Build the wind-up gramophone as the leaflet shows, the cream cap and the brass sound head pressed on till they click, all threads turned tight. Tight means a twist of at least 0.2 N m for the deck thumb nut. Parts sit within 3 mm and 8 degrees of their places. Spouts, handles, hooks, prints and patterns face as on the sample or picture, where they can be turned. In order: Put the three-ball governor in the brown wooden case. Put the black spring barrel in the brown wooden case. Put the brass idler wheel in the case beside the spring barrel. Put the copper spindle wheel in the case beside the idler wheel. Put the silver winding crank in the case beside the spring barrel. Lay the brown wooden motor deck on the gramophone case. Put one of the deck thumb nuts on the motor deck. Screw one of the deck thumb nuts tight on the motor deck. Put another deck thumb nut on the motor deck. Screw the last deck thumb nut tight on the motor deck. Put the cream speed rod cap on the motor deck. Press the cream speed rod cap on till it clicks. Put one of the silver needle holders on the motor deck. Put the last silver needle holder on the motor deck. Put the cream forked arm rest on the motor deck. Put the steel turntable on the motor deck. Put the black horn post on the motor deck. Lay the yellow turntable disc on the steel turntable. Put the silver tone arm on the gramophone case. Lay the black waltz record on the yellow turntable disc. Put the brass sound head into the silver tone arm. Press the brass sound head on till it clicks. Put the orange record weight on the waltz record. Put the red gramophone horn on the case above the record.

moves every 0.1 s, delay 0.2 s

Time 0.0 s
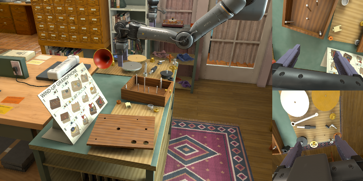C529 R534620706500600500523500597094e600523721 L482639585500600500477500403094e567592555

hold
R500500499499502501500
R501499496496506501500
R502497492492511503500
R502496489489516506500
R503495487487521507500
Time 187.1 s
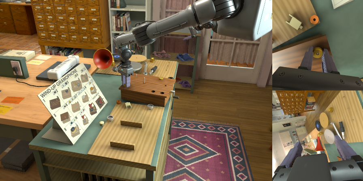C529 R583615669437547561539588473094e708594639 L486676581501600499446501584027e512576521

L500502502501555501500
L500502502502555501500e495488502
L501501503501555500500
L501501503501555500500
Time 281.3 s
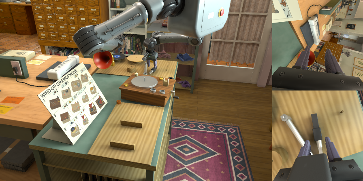C529 R534685678514594530590500457043e603614639 L439615589435547560471412537043e456569472

R503515505e505498505
R504519507
R504518506
R502514506501500500500
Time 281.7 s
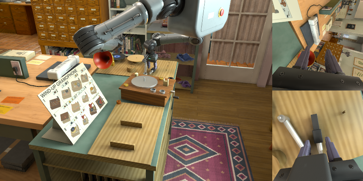C529 R535690680515594530590500457043e604614641 L439615589435547560471412537043e456569472

R501510503
R501506501
hold
hold
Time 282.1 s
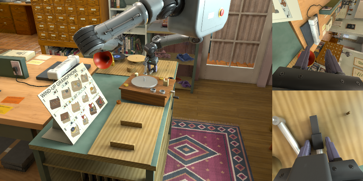C529 R535695682515594531590500457043e604612643 L439615589435547560471412537043e456569472

R500500500500500500460
R500500500500500500460
R500500500500500500460
hold
R500500500500500500464
hold
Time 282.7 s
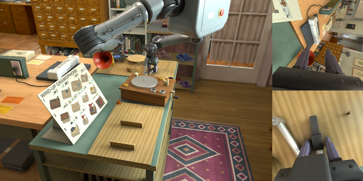C529 R536696682515594531590500457036e604612644 L439615589435547560471412537043e456569472

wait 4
R500496500
R500490500500500501500
R499480500501500503500
R498471501502500505500
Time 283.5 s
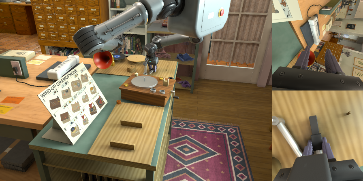C529 R536695682515594531590500457026e604612643 L439615589435547560471412537043e456569472

R497462501504501510500
R496456501506501515500
R496452501507501518500e538504490
R494449501507501520500e540500492
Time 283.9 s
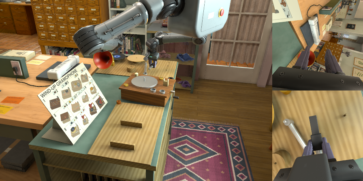C529 R535683682506594534590510457026e611614641 L439615589435547560471412537043e456569472

R494448500508501521500e540492501
R494447501508501521500e541487507
R494447501508501521500e540481513
R494446500508501521500
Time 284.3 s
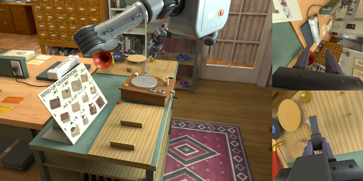C529 R533661682480588544582540458026e628614638 L439615589435547560471412537043e456568472

R495446500508501521500
R495446500509501521500e533459530
R495448501509501521500e526460528
R497451502508501519500e517471518
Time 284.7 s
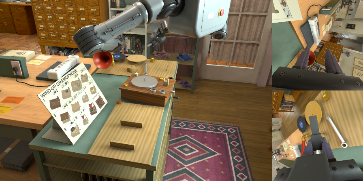C529 R530638682455571553564568463026e644603646 L439615589435547560471412537043e456568472

R498463501506501514500e509484509
R499476501504501509500
R499488502502501505500
hold
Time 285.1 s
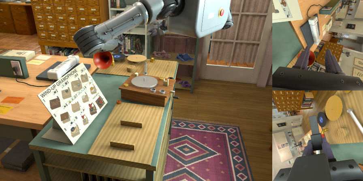C529 R529618682439551561543586471026e652591654 L440615589435547560471412537043e456568472

R500499500
hold
B500499501
B498493507
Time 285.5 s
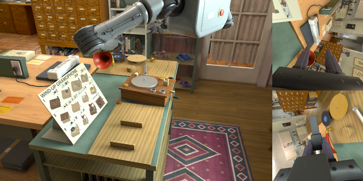C529 R529615682437547562539588472026e653590654 L439615589435547560471412537043e456568472

B497483519
B495471533
B494459546
B492450556
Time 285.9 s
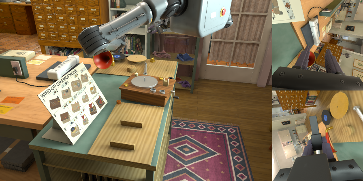C529 R527615683435547560540588474026e653590658 L442615587433547557469412536043e461568471

B492443563
B492438568
B492437569
B492438569
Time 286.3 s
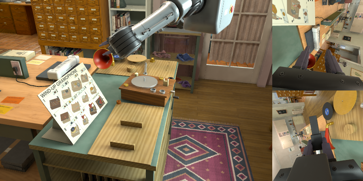C529 R522615687426547547544588481026e650590682 L455615577424547545463412530043e491568466

B492442565
B493448559
B494456549
B495466538
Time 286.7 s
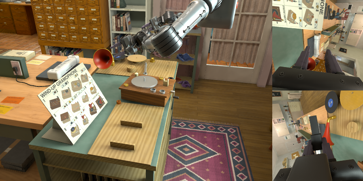C529 R515615691418547531547588490026e640590712 L471615569416547528458412522043e531568468

B497478525
B498490511
B496495507
B490490516
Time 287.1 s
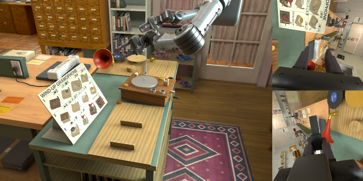C529 R510615692415547522547588495026e632590729 L480615567414547519456412517043e553568473

B482479530
B475469543
B469461554
B465455562
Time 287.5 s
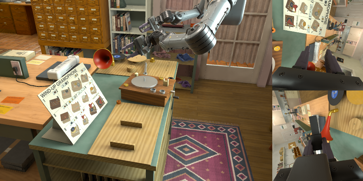C529 R511615689413547517548588498026e630590733 L489615562413547514455412515043e564568474

B462451566
B462450568
B463451567
B465454563
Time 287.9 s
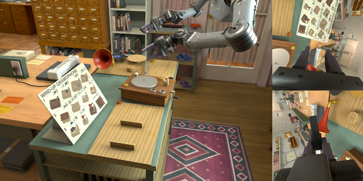C529 R515615683412547500547588507026e624590748 L517615554412547497453412506043e606568481

B469460555
B474467546
B482475534
B490484521
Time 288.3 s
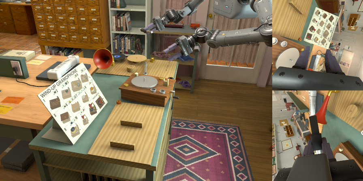C529 R520615679413547484545588516026e615590763 L546615552414547481453412497043e648568497

hold
hold
hold
hold
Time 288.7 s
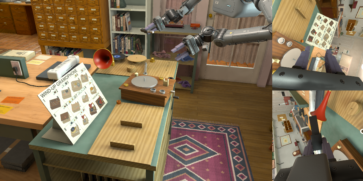C529 R521615678414547479544588518026e610590768 L553615553415547476453412495043e662568506

hold
hold
R500500499
R503503495497500498500
R507507489494499496500
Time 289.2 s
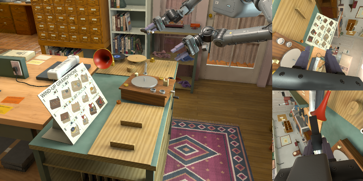C529 R521615677414547479544588518026e610590768 L553615552415547476453412495043e661569505

R513514481489499493500
R517519473485498490500
R520522468482498489500e507513491
R521523467481498488500e509515489
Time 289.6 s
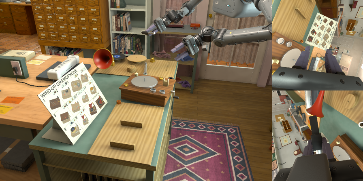C529 R524619673418550474549586510026e611593766 L553615553415547476453412495043e662568505

R521523467482498487500e520525481
R522523466482497487500e531534472
R522522466481498487500e538535466
R522522467482498487500e539533461
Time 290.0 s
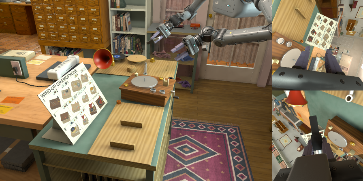C529 R533629658428555457565576490026e617601760 L553615553415547476453412495043e662568505

R521521468482498487500e539529457
R521522468482498487500e538525454
R522521467482498486500e536520450
R522521467482498486500e533515448
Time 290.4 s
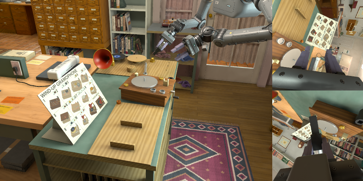C529 R542639643442554440579555473026e634616744 L553615553415547476453412495043e662569505

R521521467483498486500e530510446
R521521468483498487500e525506446
R520520469483498487500e519503450
R519519471485498487500e512501456
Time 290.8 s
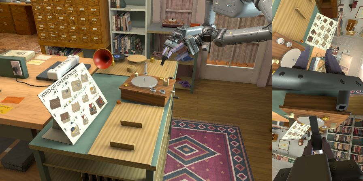C529 R552648629455547424589529464026e649623721 L553615553415547476453412495043e662568505

R514514478489498490500e506499466
R509510486493499494500e502499481
R503505494496500497500
hold
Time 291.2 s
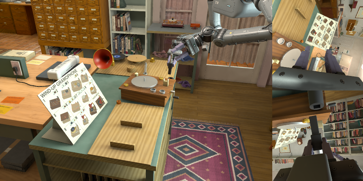C529 R560656617465536414593504463026e655623702 L553615552415547476453412495043e662569505

hold
R500500501
hold
hold
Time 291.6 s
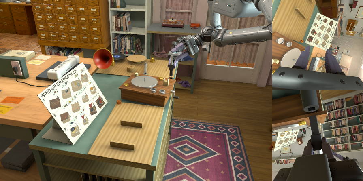C529 R561658615466534413593500463026e655623700 L553615553415547476453412495043e662569505

R499499500
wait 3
R500503500
R500506500
R500508500
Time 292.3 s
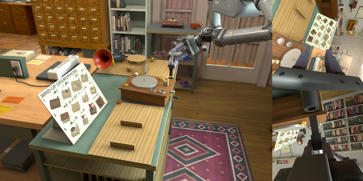C529 R561658615465534413593500463026e655623700 L553615553415547476453412495043e662569505

R500509501500500501500
R500509501
R500507500
R500504500
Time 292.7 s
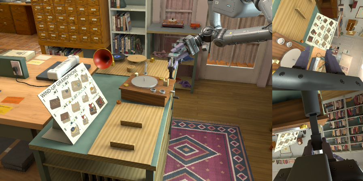C529 R561662616465534413593501463026e654624700 L553615553415547476453412495043e662569505

hold
R500500500
hold
R500500500
hold
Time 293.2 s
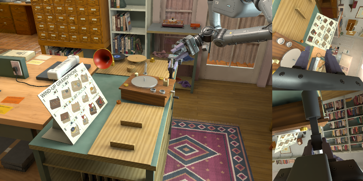C529 R561664615465534413593500463026e654624700 L553615553415547476453412495043e662569505

hold
R500503500
R500507500
R500513500
R500518501
R499517501
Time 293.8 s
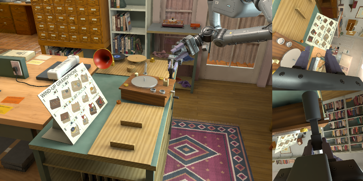C529 R561665615465534413593501463026e654624700 L553615553415547476453412495043e662569505

R499514501
R500509500
R500505501
hold
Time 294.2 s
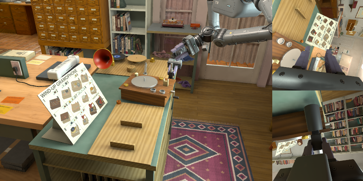C529 R561672615465534412593500463026e651624700 L553615553415547476453412495043e662569505

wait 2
R500500501501500500512
hold
R500500501
R500500501500500500500
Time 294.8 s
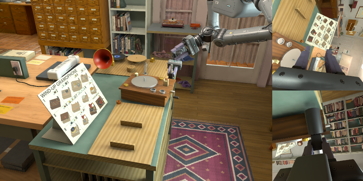C529 R561674615465534413593501463026e651624700 L553615552415547476453412495043e662569505

hold
hold
R501500502
R502498505
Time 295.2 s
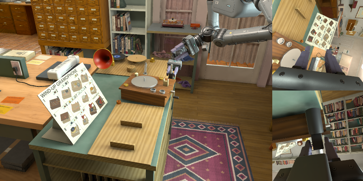C529 R561674616465534413593501463038e651624700 L553615553415547476453412495043e662569505

R504495512
R506493520
R504493529502500503500
R499495537504501508500
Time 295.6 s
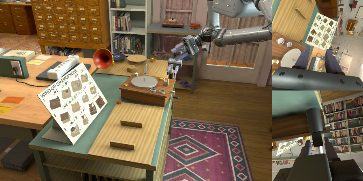C529 R562672619465534413593501463038e652624702 L553615552415547476453412495043e662569505

R491498546506501512505
R486500552509501515500
R482501556510501517500
R482501556510502517500
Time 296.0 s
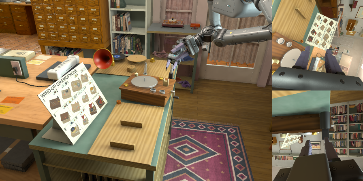C529 R560671637460536416592516463038e657623711 L553615552415547476453412495043e662568505

R482501557510502517500
R483501556510501517500
R482501556510501517500
R482501556510502517500
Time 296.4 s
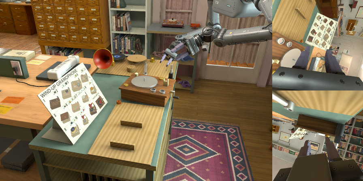C529 R553671662448536422583545466043e658621723 L553615553415547476453412495043e662568505

R483501556510502516500
R483501556511502516500
R482501557511502517500
R483500556511502517500
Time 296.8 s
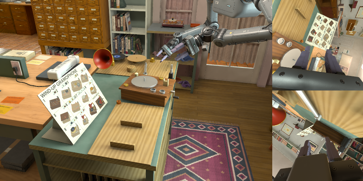C529 R545671687438533429567569473043e656618734 L553615553415547476453412495043e662568505

R483500556511502516500
R482500556511502516500
R482500556511501516500
R483499556511502516500
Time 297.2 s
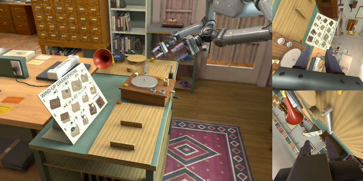C529 R537672712428527436547587485043e652614743 L553615553415547476453412495043e662568505

R484499556511502516500
R484500553511502516500
R486500545509501513500
R490500532507501509500
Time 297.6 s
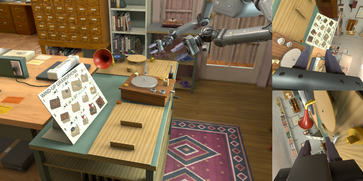C529 R530671736421519441523597500043e643610752 L553615553415547476453412495043e662568505

R495500518504501505500
R499501506
hold
hold
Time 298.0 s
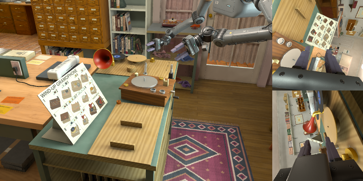C529 R526671749419514444511599508043e633607757 L553615553415547476453412495043e662569505

hold
R500500500
R499502500
R498506499
R496512498
R495519496
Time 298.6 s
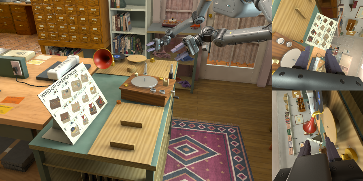C529 R526671748418514444511599508043e633607757 L553615553415547476453412495043e662569505

R493522495
R493522495
R491517495
R490510493
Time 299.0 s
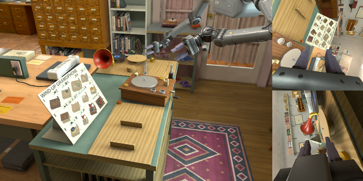C529 R524679747418514444511599508043e624608755 L553615553415547476453412495043e662569505

R489506492
R489504492
R490502494
R493501496
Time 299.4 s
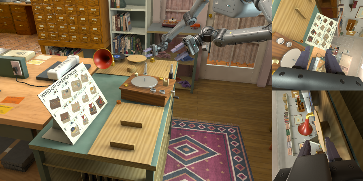C529 R519684744418514444511599508043e613608751 L553615553415547476453412495043e662569505

R497501497
R499500499
hold
hold
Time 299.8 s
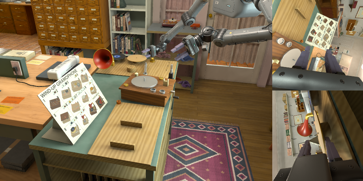C529 R516685742418514444511599508043e610608749 L553615553415547476453412495043e662569505

R500500500500500500460
R500500500500500500460
R500500500500500500460
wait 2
R500500500500500500468
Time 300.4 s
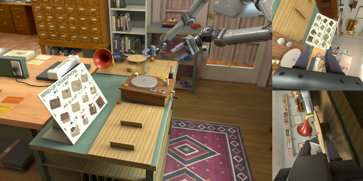C529 R516685742418514444511599508039e610608749 L553615553415547476453412495043e662569505

hold
hold
hold
hold
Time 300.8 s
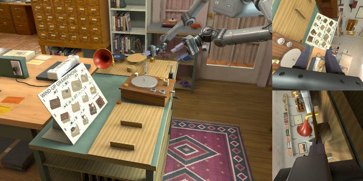C529 R516685742418514444511599508002e610608749 L553615553415547476453412495043e662569505

R500497500
R500494500
R500489500499500502500
R500485499497500504500
R500483496496499506500
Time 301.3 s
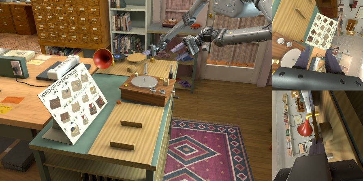C529 R516683742418514444511599508002e612608750 L553615553415547476453412495043e662569505

R500483491495499507500
R500481478496497506500
R501482466497495504500
R502485457499494502500
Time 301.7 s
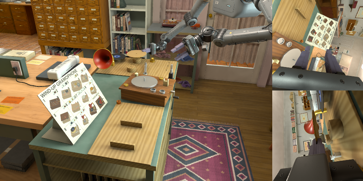C529 R516675739418503442502600502002e616609750 L553615553415547476453412495043e662569505

R501489452500494501500e519508493
R501493450500494500500
R502495450499493500500
R501495451500493500500
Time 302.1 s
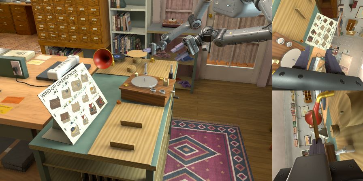C529 R517669720424500435500600501002e624612748 L553615553415547476453412495043e662568505

R501495450500493500500
R501496450500493500500
R501496450500493500500
R501495451500493500500
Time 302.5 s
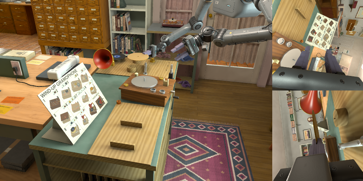C529 R517667697431500428500600500002e626615743 L553615553415547476453412495043e662569505

R502496451500493500500
R502496451500493500500
R501496451500493500500
R501495451500493500500
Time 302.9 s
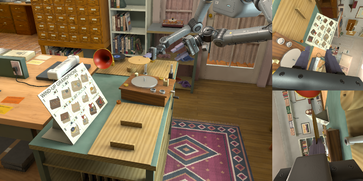C529 R518666676439500421500600500002e624618737 L553615553415547476453412495043e662569505

R501495451500494500500
R502496451500494500500
R502496451500493500500
R501496451500493500500
